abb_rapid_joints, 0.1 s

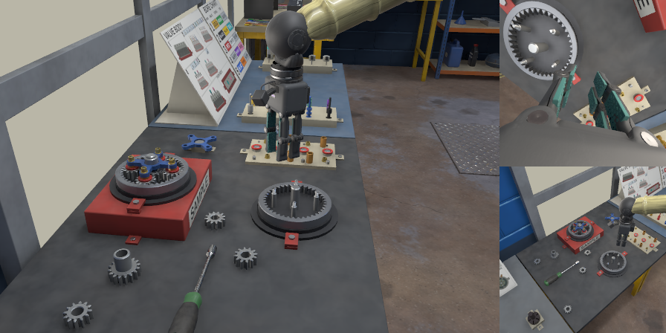R joints 138 51 37 109 -67 -69 -7, 696 -336 104, 1 1 -100, 74 -67 0, 34. Torso joints 561. Base. Camera 456 475 509, 32 -82 -47, -93 -36 0
MoveAbsJ [137.6,50.7,36.9,109.2,-66.5,-69.4,-7.3], vmax, fine, tool0;
g_MoveTo 34.0;
Set_torso [561.3];
Set_base [0.0,0.0,0.0];

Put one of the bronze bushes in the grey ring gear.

MoveAbsJ [138.4,53.9,33.7,106.4,-68.0,-70.3,-4.9], vmax, fine, tool0;
Set_torso [560.5];
